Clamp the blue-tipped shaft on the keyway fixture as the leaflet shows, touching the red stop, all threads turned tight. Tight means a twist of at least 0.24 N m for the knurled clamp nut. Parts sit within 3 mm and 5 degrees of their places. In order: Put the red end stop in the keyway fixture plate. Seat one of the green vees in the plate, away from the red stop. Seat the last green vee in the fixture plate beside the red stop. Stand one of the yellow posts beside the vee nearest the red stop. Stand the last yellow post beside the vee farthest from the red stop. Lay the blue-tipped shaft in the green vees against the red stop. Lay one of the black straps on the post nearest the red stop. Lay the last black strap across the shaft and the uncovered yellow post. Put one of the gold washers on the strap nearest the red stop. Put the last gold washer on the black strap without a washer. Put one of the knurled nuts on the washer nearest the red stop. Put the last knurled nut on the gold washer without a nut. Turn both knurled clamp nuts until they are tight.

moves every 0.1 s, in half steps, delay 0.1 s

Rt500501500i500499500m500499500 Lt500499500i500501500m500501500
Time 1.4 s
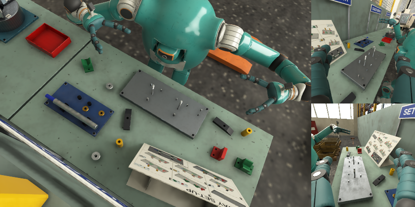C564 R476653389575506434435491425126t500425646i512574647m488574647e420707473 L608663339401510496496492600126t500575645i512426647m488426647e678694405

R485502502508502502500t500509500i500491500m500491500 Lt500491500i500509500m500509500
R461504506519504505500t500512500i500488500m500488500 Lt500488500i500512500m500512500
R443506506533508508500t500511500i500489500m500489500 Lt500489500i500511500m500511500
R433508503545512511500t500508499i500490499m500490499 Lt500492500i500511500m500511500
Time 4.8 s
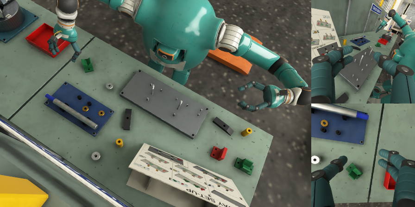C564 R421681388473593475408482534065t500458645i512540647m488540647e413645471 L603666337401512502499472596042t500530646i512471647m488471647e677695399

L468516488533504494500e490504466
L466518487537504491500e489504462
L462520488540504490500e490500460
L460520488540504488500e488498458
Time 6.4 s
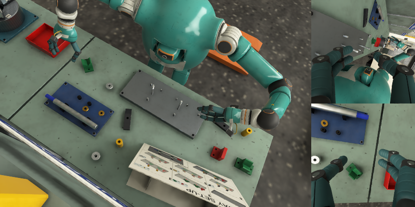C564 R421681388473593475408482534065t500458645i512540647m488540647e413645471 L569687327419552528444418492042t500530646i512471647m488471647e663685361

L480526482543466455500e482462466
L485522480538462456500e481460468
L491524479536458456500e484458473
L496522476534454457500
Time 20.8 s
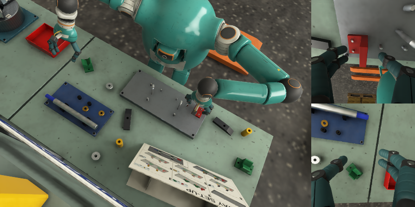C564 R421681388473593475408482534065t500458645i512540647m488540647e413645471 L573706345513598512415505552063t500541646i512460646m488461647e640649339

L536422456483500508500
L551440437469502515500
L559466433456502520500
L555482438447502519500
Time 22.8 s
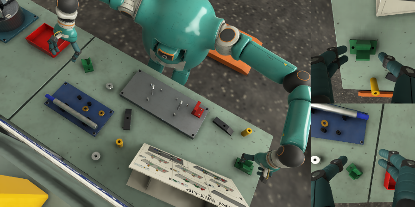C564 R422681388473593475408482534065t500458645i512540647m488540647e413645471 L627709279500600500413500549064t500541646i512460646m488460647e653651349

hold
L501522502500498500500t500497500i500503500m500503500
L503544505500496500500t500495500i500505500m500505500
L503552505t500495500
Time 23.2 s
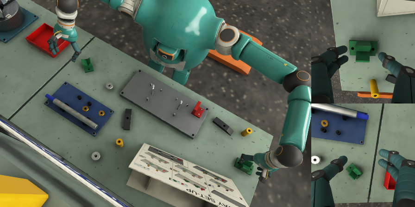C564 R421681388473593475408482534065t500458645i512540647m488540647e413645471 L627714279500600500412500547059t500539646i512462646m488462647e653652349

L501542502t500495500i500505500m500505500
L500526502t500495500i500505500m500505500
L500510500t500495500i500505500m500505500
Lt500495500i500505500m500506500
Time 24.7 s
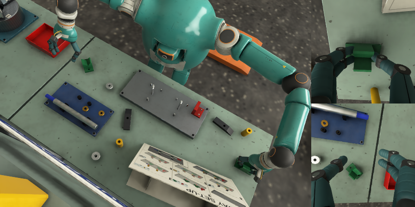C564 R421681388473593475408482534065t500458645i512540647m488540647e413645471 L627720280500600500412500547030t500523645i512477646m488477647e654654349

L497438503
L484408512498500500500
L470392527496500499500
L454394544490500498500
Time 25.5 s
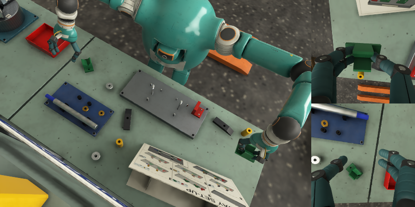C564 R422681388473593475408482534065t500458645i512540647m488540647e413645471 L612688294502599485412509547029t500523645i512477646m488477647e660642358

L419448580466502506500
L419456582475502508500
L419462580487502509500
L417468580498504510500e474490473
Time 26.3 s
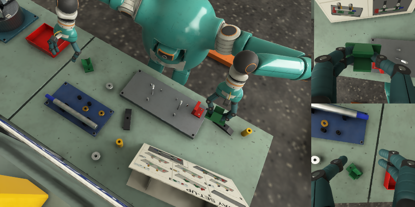C564 R422681388473593475408482534065t500458645i512540647m488540647e413645471 L576672327491593465413509548029t500523645i512477646m488477647e651637352

L415494579509504513500
L415500581510504511500e422486449
L415504581514504508500e414484451
L414512579523502498500e392486447
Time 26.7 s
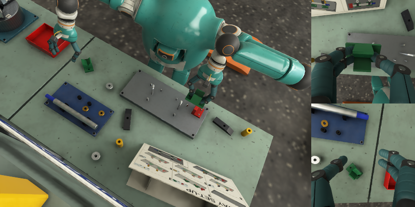C564 R422681388473593475408482534065t500458645i512540647m488540647e413645471 L557672344482594471414499550029t500523645i512477646m488477647e635634341

L415522575530502489500e372492451
L415532573529502483500e364498459
L420544570526500480500e367506470
L427560566519500482500e371520481
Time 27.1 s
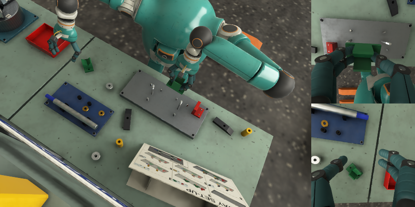C564 R421681388473593475408482534065t500458645i512540647m488540647e413645471 L539679360490599491414496551029t500523645i512477646m488477647e606634332

L437574560512500487500e387526489
L453590546507502489500e413540492
L467592533503502495500e437544494
L483578518502500499500
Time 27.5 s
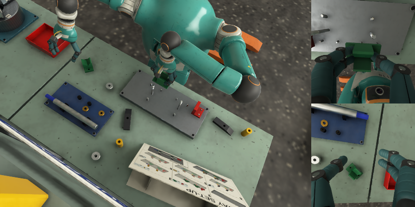C564 R421681388473593475408482534065t500458645i512540647m488540647e413645471 L526696372501600499414501551029t500523645i512477646m488477647e586642330

L494556509502500500500
L500528502
hold
hold
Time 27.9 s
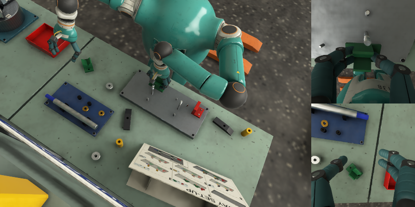C564 R421681388473593475408482534065t500458645i512540647m488540647e413645471 L525707373501600500414501551029t500523645i512477646m488477647e584647329

hold
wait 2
L496496501
L491496502
L491500502
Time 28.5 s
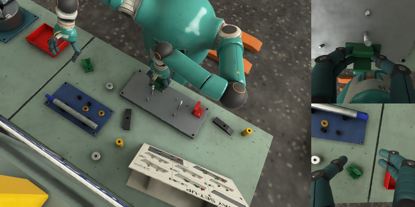C564 R422681388473593475408482534065t500458645i512540647m488540647e413645471 L524707373501600500414501551029t500523645i512477646m488477647e583647329

L496506501
L500508500
L500508500
L500506500
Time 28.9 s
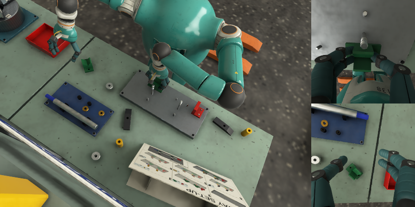C564 R421681388473593475408482534065t500458645i512540647m488540647e413645471 L524709373501600500414501551029t500523645i512477646m488477647e582648329

L500508500
L500508500
L500508502
L502508500
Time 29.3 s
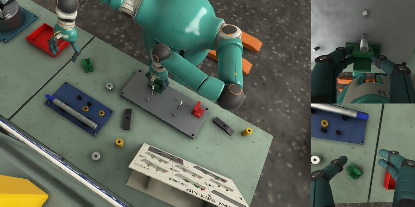C564 R421681388473593475408482534065t500458645i512540647m488540647e413645471 L523712373501600500414501551029t500523645i512477646m488477647e582650329

L502508500
L500508500
L500506500
L500502500t500467484i500526489m500529488
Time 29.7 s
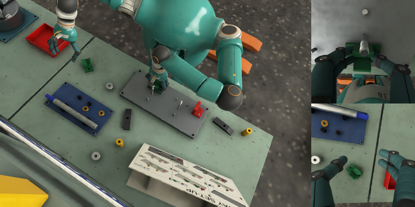C564 R421681388473593475408482534065t500458645i512540647m488540647e413645471 L523714373501600500414501551029t500523645i512477646m488477647e582651329

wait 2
L500502500t500481493i500515495m500517495
Lt500498500i500502500m500502500
Lt500501500i500499500m500499500
Lt500502500i500498500m500498500
Lt500503500i500497500m500497500
Lt500507500i500493500m500493500
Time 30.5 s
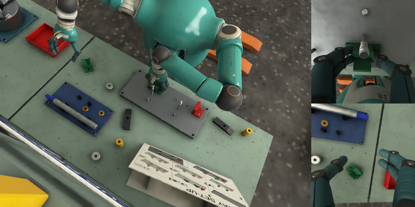C564 R421681388473593475408482534065t500458645i512540647m488540647e413645471 L523714373501600500414501551035t500526645i512474646m488474647e582651329

Lt500513500i500489500m500489499
Lt500515500i500492500m500491499
Lt500510500m500491500
Lt500502500m500496500
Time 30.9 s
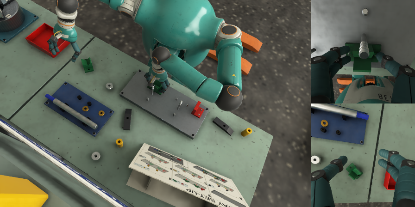C564 R421681388473593475408482534065t500458645i512540647m488540647e413645471 L523715373501600500414501551058t500539645i512465646m488464646e582652329

Lt500498500m500499500
Lm500501500
L500488500
L500460500
L507428496498498501500
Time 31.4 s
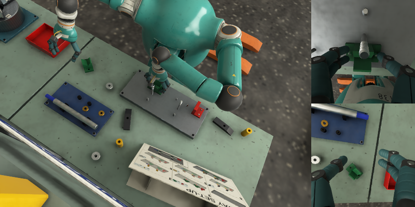C564 R421681388473593475408482534065t500458645i512540647m488540647e413645471 L524713373501600500414501551057t500538645i512464646m488464646e582649329

L520404487495496503500e535432509
L540400473490496508500
L560406460486496515500
L577422452479494524500
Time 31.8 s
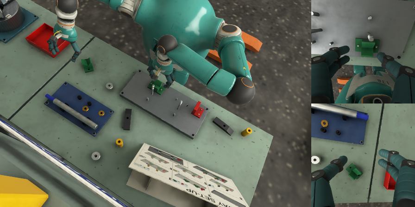C564 R421681388473593475408482534065t500458645i512540647m488540647e413645471 L529693370496600495413500549057t500538645i512464646m488464646e596636330

L586434446475492533500
L591444443476492529500
L592450439482492512500
L593456437486490498500e621498558
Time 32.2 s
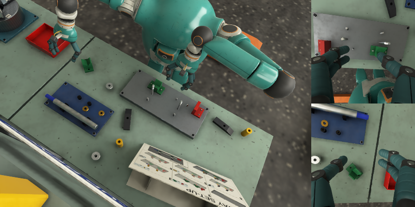C564 R422681388473593475408482534065t500458645i512540647m488540647e413645471 L548678358477595477411489545057t500538645i512464646m488464646e630634338

L593462435490488491500e606498562
L594466433493488488500e593502563
L596472434493490486500
L596478432496488484500
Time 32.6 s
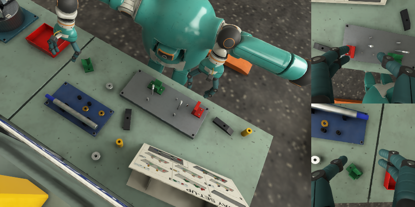C564 R421681388473593475408482534065t500458645i512540647m488540647e413645471 L568671344485594470408498538057t500538645i512464646m488464646e651634352

L597482430498488483500
L596492432499490481500
L596504432498490485500
L594520433495490488500
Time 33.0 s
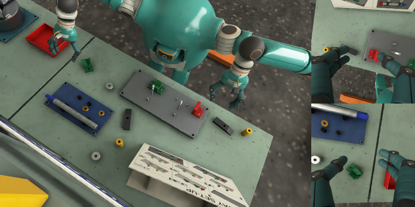C564 R421681388473593475408482534065t500458645i512540647m488540647e413645471 L590668329499595468405510531057t500538645i512464646m488464646e661637364

L585542441493492494500
L567554455494496499500
L540556473494498500500
L515544489
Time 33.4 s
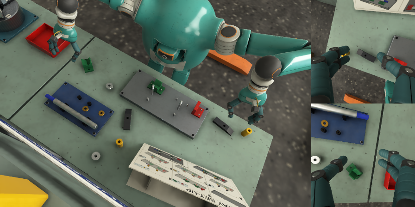C564 R422681388473593475408482534065t500458645i512540647m488540647e413645471 L607677318504594465404514526057t500538645i512464646m488464646e668637376

L502522499
hold
hold
hold
R500500500500498500500
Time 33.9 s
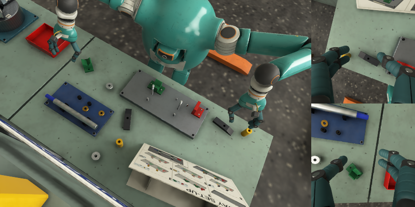C564 R421681388473593475408482534065t500458645i512540647m488540647e413645471 L608681317504593463404514526057t500538645i512464646m488464646e669637377

R502502499502494500500
R504506499504490501500
R506508500508486502500
R509510498510480502500
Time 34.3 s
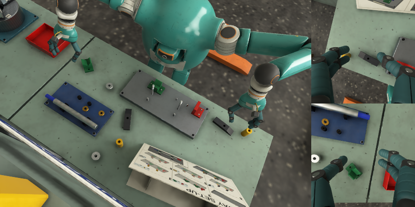C564 R422682388474593476406481529065t500458645i512540647m488540647e413645470 L608681317504593463404514526057t500538645i512464646m488464646e669637377

R509510498512476501500e498498491
R511512499512472501500e499500489
R511512499514468502500e499496489
R512514501516466502500e499494489
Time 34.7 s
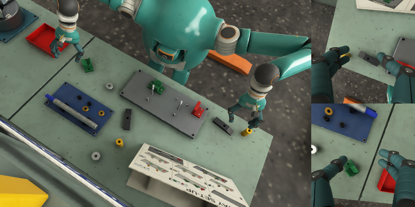C564 R424685388477595479403478509065t500458645i512540647m488540647e413644468 L608681317504593463404514526057t500538645i512464646m488464646e669637377

R512514501516462502500e501492490
R514516503516460502500e500492492
R511514505518458503500e502488492
R509512504518456501500e502488492
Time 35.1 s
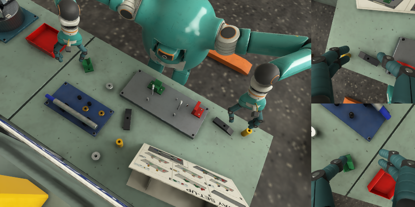C564 R427688389480597485405477478065t500458645i512540647m488540647e413642466 L608681317504593463404514526057t500538645i512464646m488464646e669637377

R508514508519454499500e501490494
R508512508519452499500e502484499
R507512512519450499500e504484499
R507512514517452498500e504490499
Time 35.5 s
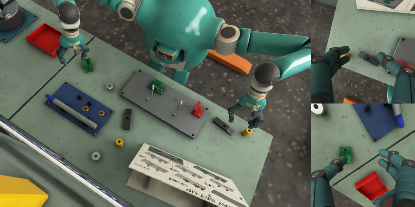C564 R429691391484598492419482444065t500458645i512540647m488540647e414639465 L608681317504593463404514526057t500538645i512464646m488464646e669637377

R504508516516452496500e506488501
R504508517516452494500e507484506 Le500506498
R501508519515454491500e508486508
R503504521515450489500e509484513
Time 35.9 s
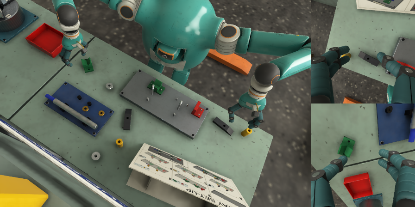C564 R430693394488599498441492420065t500458645i512540647m488540647e414637466 L608681317504593463404514526057t500538645i512464646m488464646e669638377

R502502525513448489500e508484517
R502508525511454488500e506492518
R501506521507458487500e505498514
R503506519506460485500e504498516
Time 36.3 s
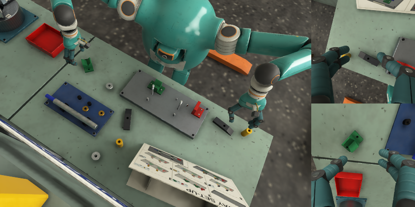C564 R431694399496600504473503404065t500458645i512540647m488540647e416634470 L608681317504593464404514526057t500538645i512464646m488464646e669637377

R503504519503462486500e506498516
R505506520503464486500e504500516
R506506518502466486500e504502516
R506504516500470485500e504502516
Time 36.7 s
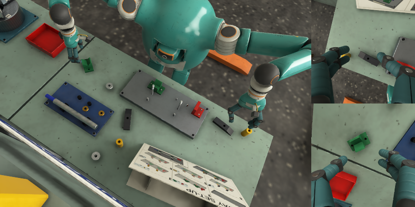C564 R432695403505600507501507400065t500458645i512540647m488540647e417634473 L608681317504593463404514526057t500538645i512464646m488464646e669637377

R507506514500472485500e503504513
R507506512499474487500e501506513
R506506510497478489500e501506511
R506504508497482489500e501504511
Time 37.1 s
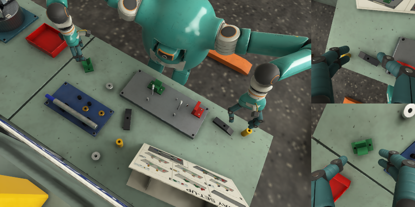C564 R433696406513599508522505402065t500458645i512540647m488540647e418635476 L608681317504593463404514526057t500538645i512464646m488464646e669637377

R504502507498484491500e502504509
R504502507498488493500
R505502505497492495500
R503500503499494496500
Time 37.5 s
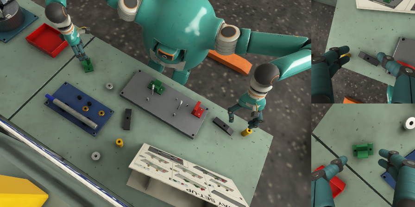C564 R435697407519598507532501405065t500458645i512540647m488540647e418635478 L608681317504593464404514526057t500538645i512464646m488464646e669638377

hold
hold
R500512500496500507500
R500524500493500511500
